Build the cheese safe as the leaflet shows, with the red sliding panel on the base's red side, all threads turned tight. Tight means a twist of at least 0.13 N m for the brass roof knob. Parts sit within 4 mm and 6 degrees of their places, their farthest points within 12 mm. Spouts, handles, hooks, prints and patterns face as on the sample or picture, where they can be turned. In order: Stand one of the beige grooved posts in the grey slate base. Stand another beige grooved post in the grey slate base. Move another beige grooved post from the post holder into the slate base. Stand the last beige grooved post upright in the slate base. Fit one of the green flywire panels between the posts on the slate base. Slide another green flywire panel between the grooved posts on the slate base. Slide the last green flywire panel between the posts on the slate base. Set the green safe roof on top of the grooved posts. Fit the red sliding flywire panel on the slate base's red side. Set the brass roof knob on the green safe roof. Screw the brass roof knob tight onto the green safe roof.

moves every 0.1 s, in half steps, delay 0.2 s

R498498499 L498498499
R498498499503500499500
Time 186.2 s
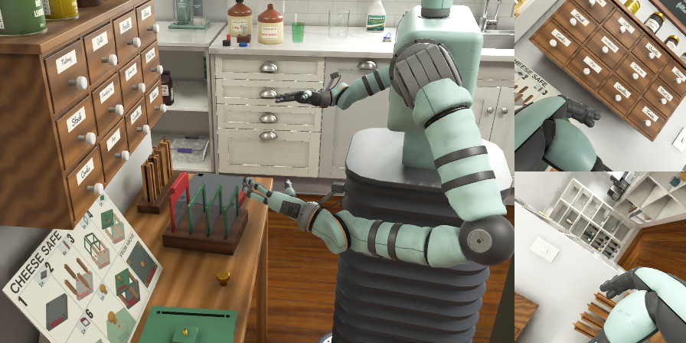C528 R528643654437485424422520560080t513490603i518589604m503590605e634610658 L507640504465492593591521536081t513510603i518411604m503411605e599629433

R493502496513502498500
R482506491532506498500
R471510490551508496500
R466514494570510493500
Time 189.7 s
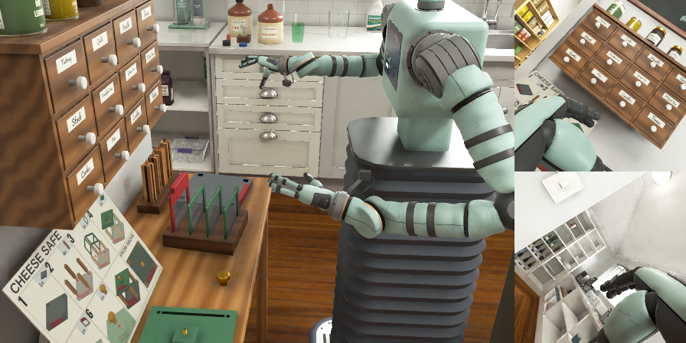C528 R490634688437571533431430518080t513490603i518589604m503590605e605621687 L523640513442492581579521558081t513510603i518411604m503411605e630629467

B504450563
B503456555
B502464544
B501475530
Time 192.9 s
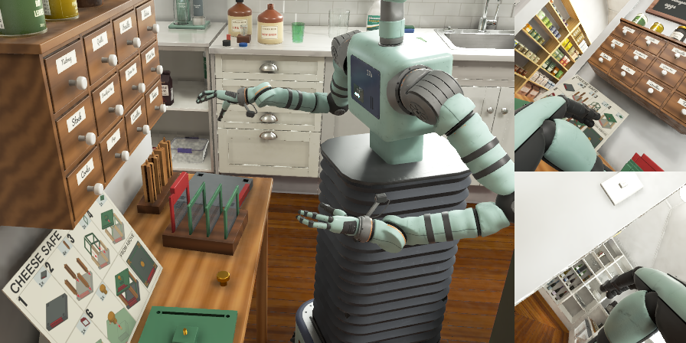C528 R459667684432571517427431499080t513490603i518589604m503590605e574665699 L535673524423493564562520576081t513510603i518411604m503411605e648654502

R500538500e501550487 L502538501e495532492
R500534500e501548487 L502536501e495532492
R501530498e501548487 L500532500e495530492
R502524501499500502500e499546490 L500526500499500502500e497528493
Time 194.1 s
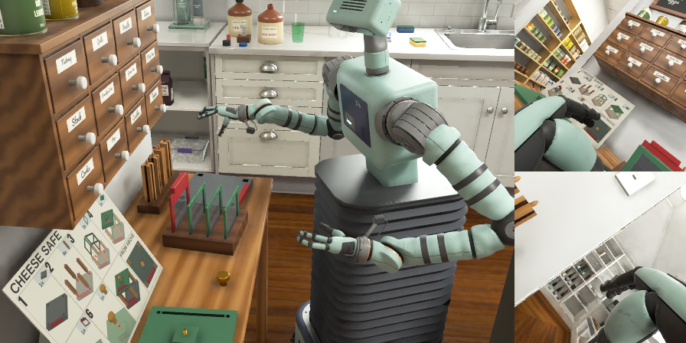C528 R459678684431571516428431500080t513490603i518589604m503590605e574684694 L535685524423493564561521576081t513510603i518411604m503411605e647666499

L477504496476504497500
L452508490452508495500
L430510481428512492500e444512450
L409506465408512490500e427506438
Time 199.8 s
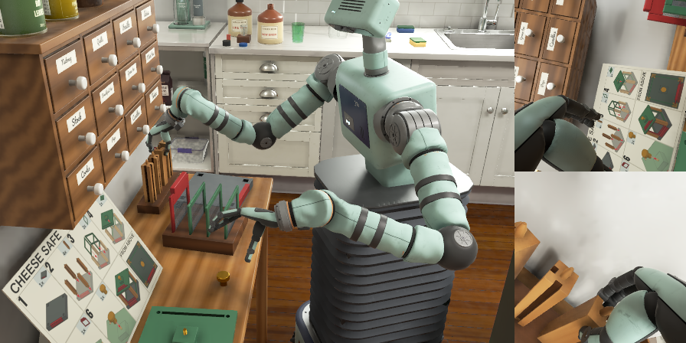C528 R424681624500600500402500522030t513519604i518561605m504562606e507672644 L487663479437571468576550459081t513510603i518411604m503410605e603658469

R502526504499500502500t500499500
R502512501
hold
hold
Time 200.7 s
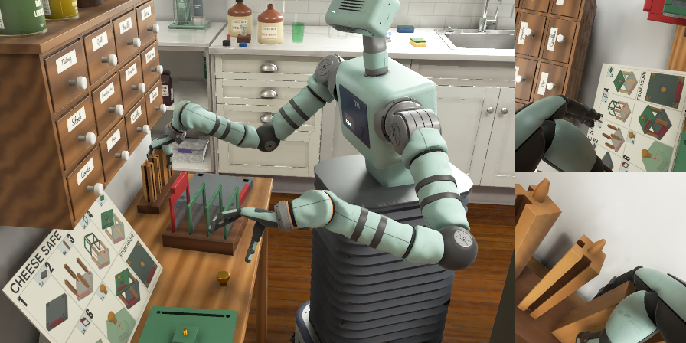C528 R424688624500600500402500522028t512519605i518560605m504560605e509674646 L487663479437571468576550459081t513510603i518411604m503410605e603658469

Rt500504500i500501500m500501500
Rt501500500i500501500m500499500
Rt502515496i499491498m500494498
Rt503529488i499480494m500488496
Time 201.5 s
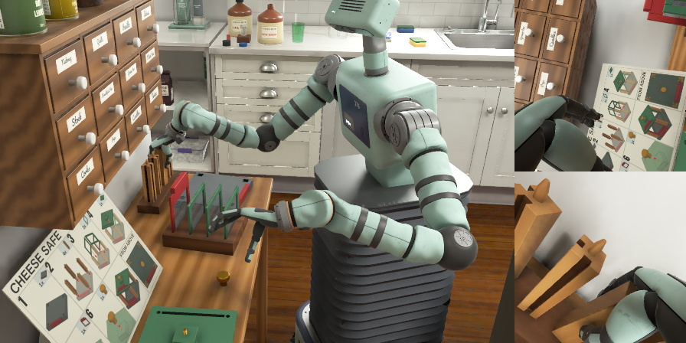C528 R424688624500600500402500522021t514524604i514558605m502558605e509674646 L487663479437571468576550459081t513510603i518411604m503410605e603658469

R506446501500498500500
R515444502500492500500t505538479i493477490
R527448505500484500500
R544462505500472500500t511539479i490481492m500483493e511512509
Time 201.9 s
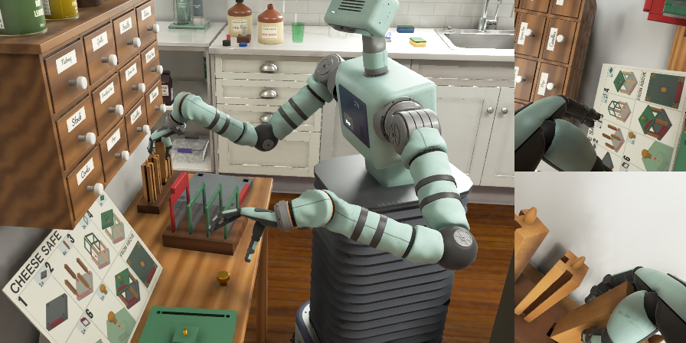C528 R426677624500600500402500517020t508523604i528553604m504559606e508672644 L487663479437571468576550459081t513510603i518411604m503410605e603658469

R560478505500462500500
R571492510500456500500t513539479i490479491
R575502510501452498500
R578506509501450498500e537530543
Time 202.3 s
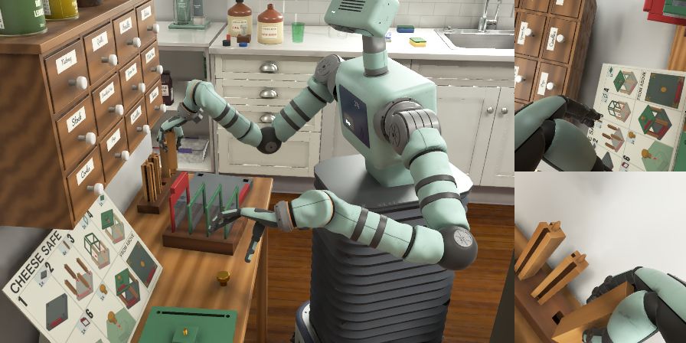C528 R437673625499600500400499493021t509523604i524555605m505559606e513678646 L487663479437571468576550459081t513510603i518411604m503410605e603658469

R579508508500448500500t511540478i491477489e537526555
R581508509499448497500e537524539
R581508509499450497500t512540478
R579508508499448497500i499476490m499486494
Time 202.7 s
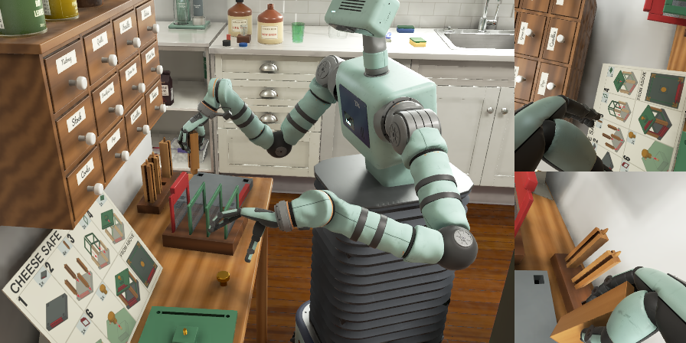C528 R457675627499600500413499451021t515522604i516557605m504556605e522684655 L487663479437571468576550459081t513510603i518411604m503410605e603658469

R578508509499448497500e532510559
R580508510499448497500t498538479m500491496e531502577
R581508509499450497500t493536480
R579508508499450497500
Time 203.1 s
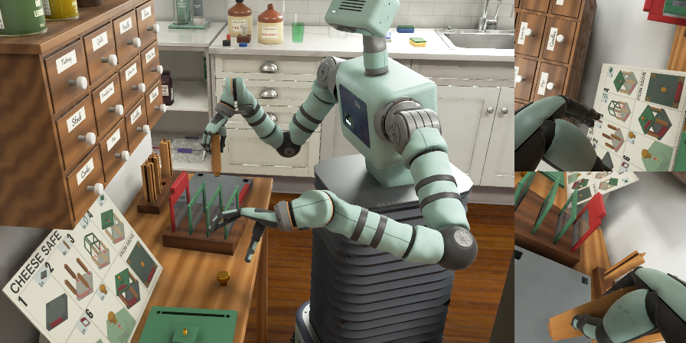C528 R472677628499600500434499425016t527526603i512558605m503552604e530687667 L487663479437571468576550459081t513510603i518411604m503410605e603658469

R575508507499452497500t490535481i505474489
R564510506499458497500e530502532
R552510506499466497500t490535481i505473489e526504518
R535510504499478497500t490535480m502490495
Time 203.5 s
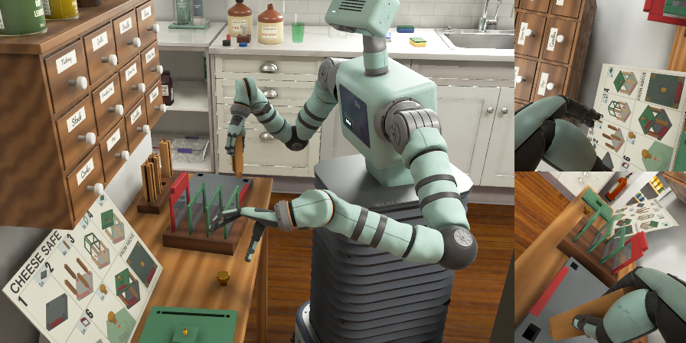C528 R487679630499600500464499407017t524526604i512558605m502553604e538687677 L487663479437571468576550459081t513510603i518411604m503410605e602658469

R520506502499488497500
Rt492536479
R502500501
Rt497538480
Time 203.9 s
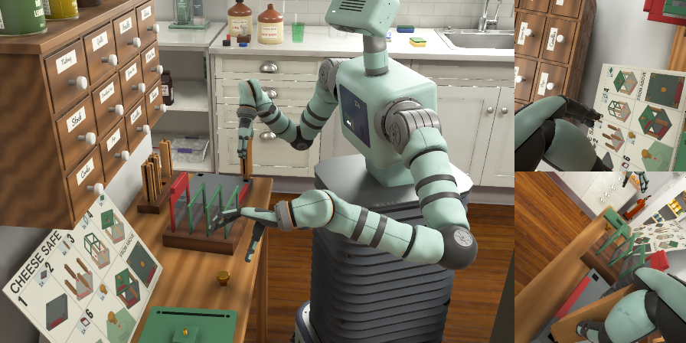C528 R492681630500600499475499403021t515524604i513558605m503556605e541688679 L487663479437571468576550459081t513510603i518411604m503410605e602658469

hold
hold
Rt510539480i503478490
R502496501t513538481
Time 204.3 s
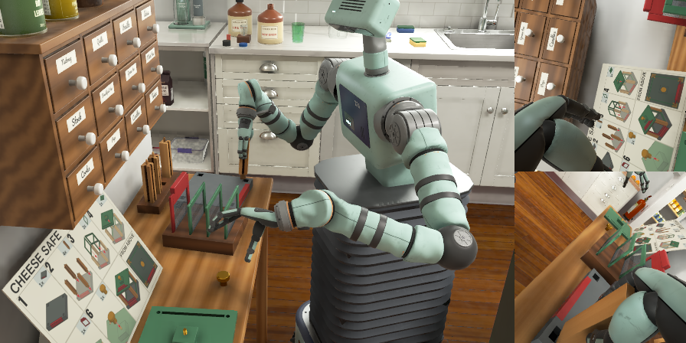C528 R492681630500600499475499403020t501523603i514554604m504557605e541688679 L487663479437571468576550459081t513510603i518411604m503410605e602658469

hold
Rt515539481i503479491
hold
hold
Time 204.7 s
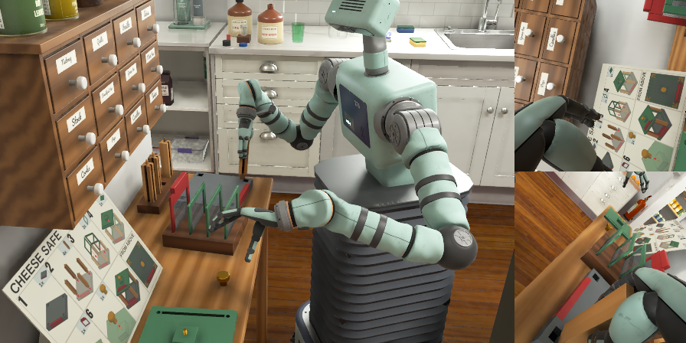C528 R492681630500600499475499403021t503523603i517554604m505558605e541688679 L487663479437571468576550459081t513510603i518411604m503410605e602658469

R503498499500504500500t513539480i499480491m499485494
R503498499499510497500
R503498499498514496500t513540479
R503498499498514496500
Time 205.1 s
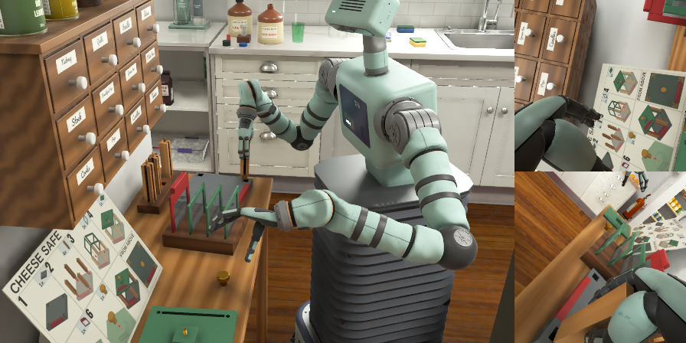C528 R492681630502600499470499405020t506522604i523553604m505558605e541688678 L487663479437571468576550459081t513510603i518411604m503410605e602658469

R501500498499516497500t514540479i494482492
R501500498498516496500
R504498498498516496500t514540478i495480491
R503498499498516496500e506506490
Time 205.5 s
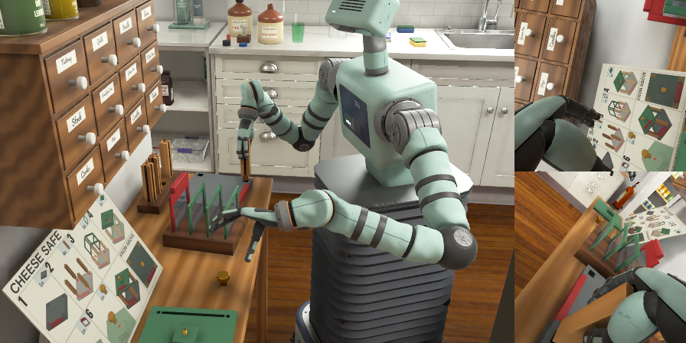C528 R492682629504600497460499408021t509522604i519555605m505557605e543689678 L487663479437571468576550459081t513510603i518411604m503410605e602658469

R503500499498512496500
R503500499499510497500
hold
Rt507540478i496476490
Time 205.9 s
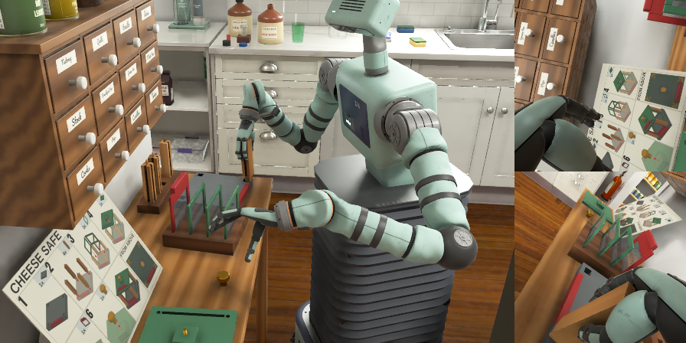C528 R493682628506600496451499413021t514522604i521556605m505557605e544690676 L487663479437571468576550459081t513510603i518411604m503410605e602658469

hold
hold
R502494501500498500500m500488495
R502492501500496500500
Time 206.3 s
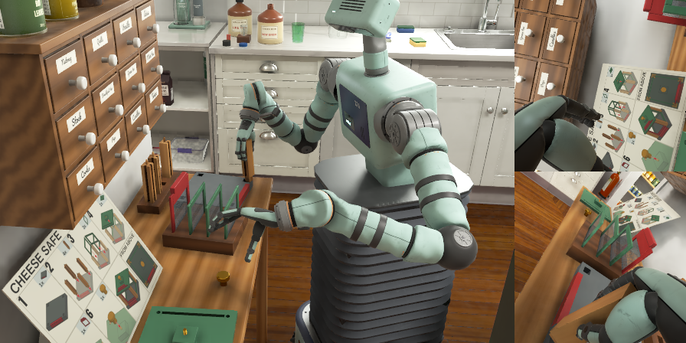C528 R493682628507600496451499413020t518523604i515557605m504555604e544690676 L487663479437571468576550459081t513510603i518411604m503410605e602658469

R502494501499492502500t501539479
R501496503498488503500
R501496503498486503500t499538479i502474489
R500498500499484502500e493500496
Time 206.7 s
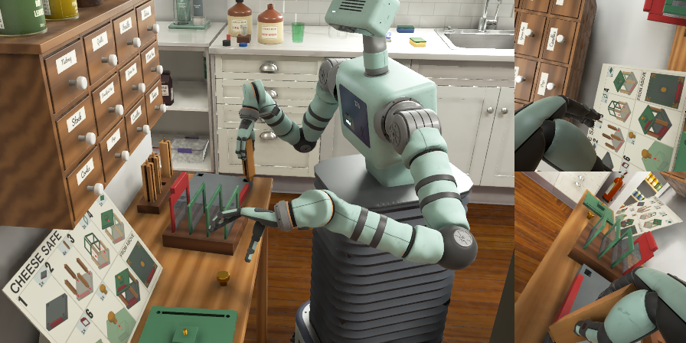C528 R493682628506600495456498410020t520523604i515557605m504554604e543689677 L487663479437571468576550459081t513510603i518411604m503410605e602658469

R500498500499484502500t498538479
R502496501499486502500
R502496501498486503500
R501498503498486503500t498539479m500489495
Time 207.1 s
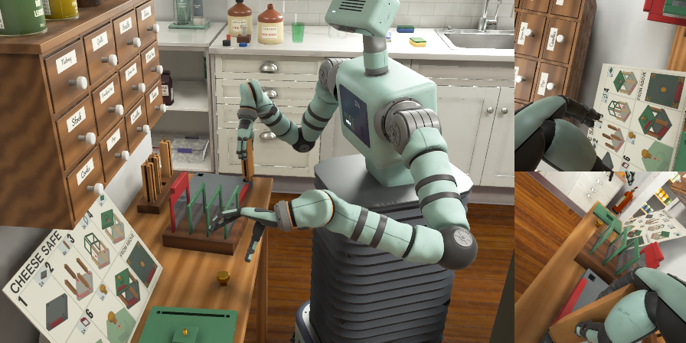C528 R493681628505600495466497406020t518523604i515557605m504555605e542689677 L487663479437571468576550459081t513510603i518411604m503410605e602658469

R502498501499488502500
R502498501499490502500
hold
hold
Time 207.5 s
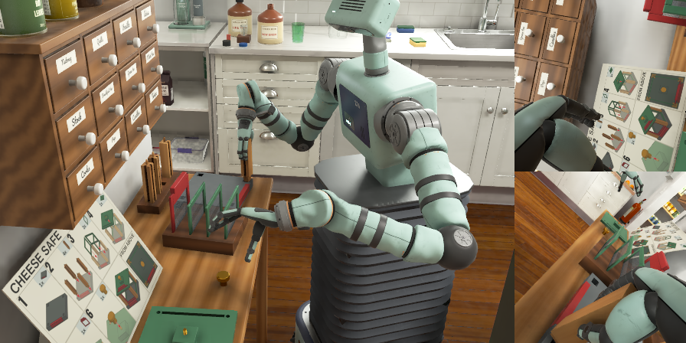C528 R493682628503600494476495403021t513523604i516557605m503556605e541688678 L487663479437571468576550459081t513510603i518411604m503410605e602658469

R501496503502496501500
R501498503505492503500
R500498504505488503500
R500498504505486503500
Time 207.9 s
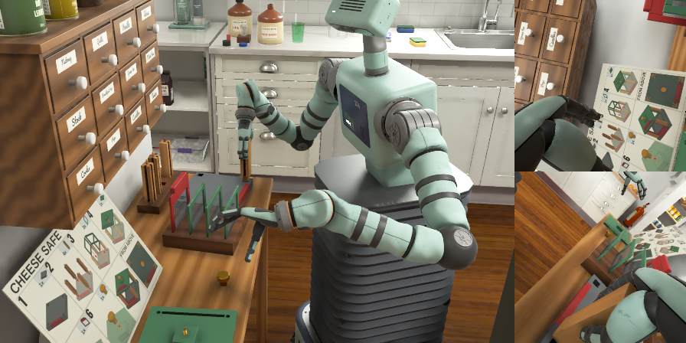C528 R492682629502600496479497402021t511523604i516557605m503557605e540688678 L487663479437571468576550459081t513510603i518411604m503410605e602658469

R500498504505486503500
R500498504505490503500
R501498503502494501500
hold
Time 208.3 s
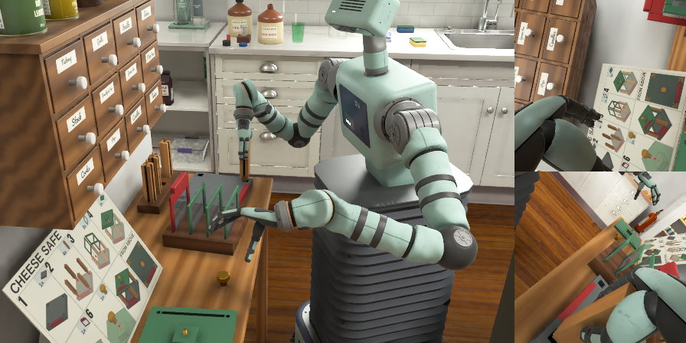C528 R492682629500600501489501401021t511523604i516557605m503557605e538686681 L487663479437571468576550459081t513510603i518411604m503410605e602658469

R502496501500500500500
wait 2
R502498501500502500500
R502498501500506500500
R503498502501508498500
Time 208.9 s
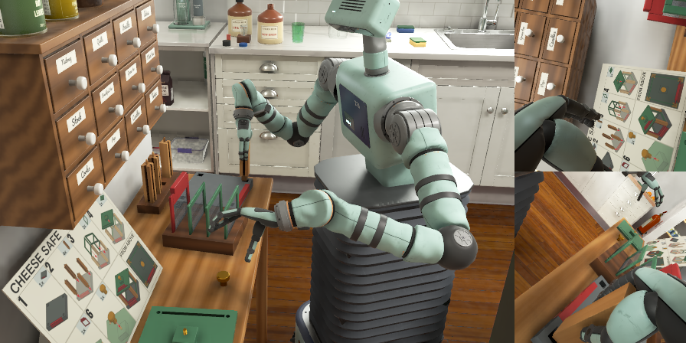C528 R492682629501600501490501401021t511523604i516557605m503557605e538685681 L487663479437571468576550459081t513510603i518411604m503410605e602658469

R503496502499508497500
R502496501499508497500
R502498501500508500500
R502498501500504500500
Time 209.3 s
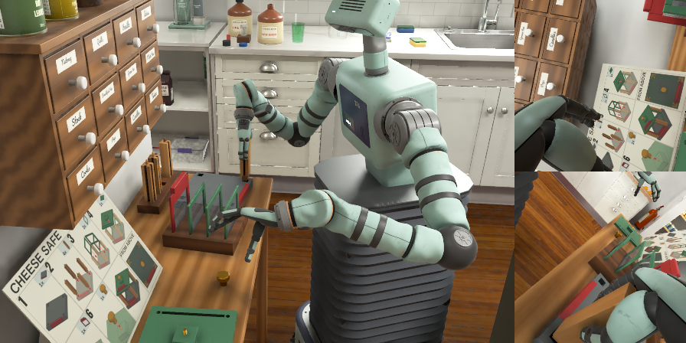C528 R492682630502600500484501401021t511523604i516557605m503557605e538686681 L487663479437571468576550459081t513510603i518411604m503410605e602658469

hold
hold
R503500502500502500500
R503502502
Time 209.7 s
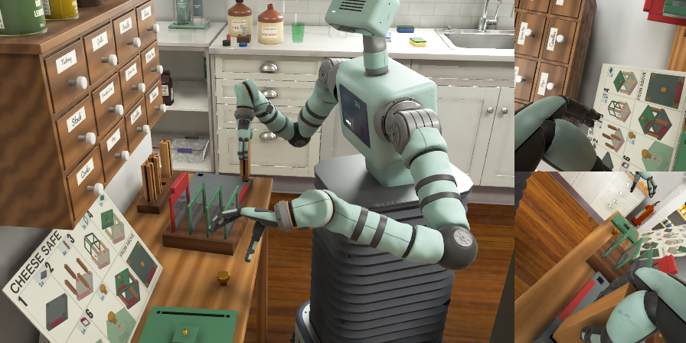C528 R492682629502600501481501402021t511523604i516557605m503557605e539686681 L487663479437571468576550459081t513510603i518411604m503410605e602658469

R502506501498502499500
R502510501
R502512501
R501516503
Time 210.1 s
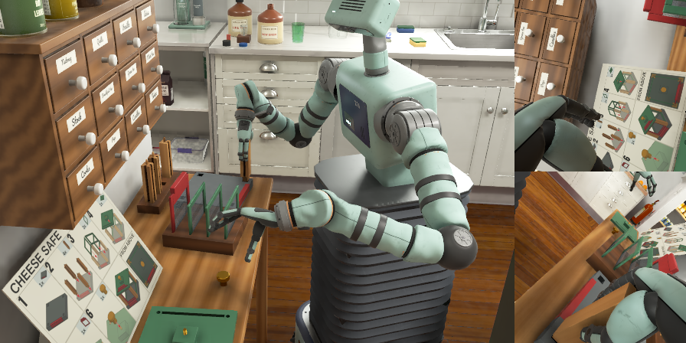C528 R492684629503600500480500402021t511523604i516557605m503557605e541687680 L487663479437571468576550459081t513510603i518411604m503410605e602658469

R501520503
R501524503e517516475
R501526503
R502524501
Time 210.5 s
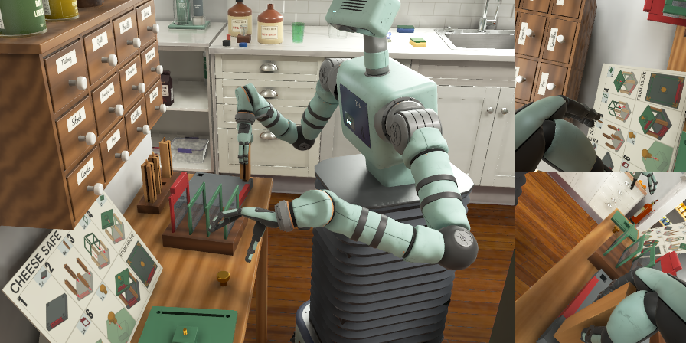C528 R492686629503600500480500402021t510523604i516557605m503557605e543689677 L487663479437571468576550459081t513510603i518411604m503410605e602658469

R501520503t508539479
R501522503
R501524503
R501522503
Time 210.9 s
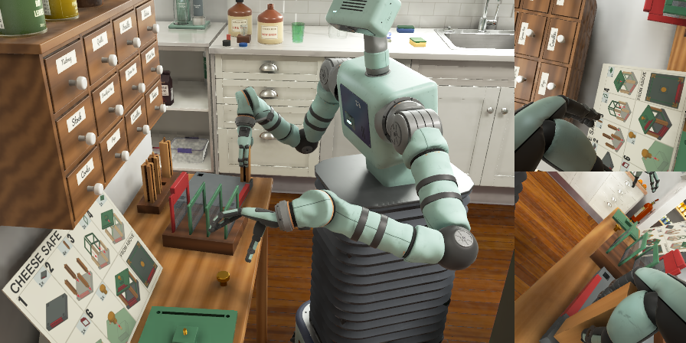C528 R492688629502600500480500402021t510523604i516556604m503557604e544690676 L488663479437571468576550459081t513510603i518411604m503410605e602658469

R501516503
R501508505
R501504505
R502500504
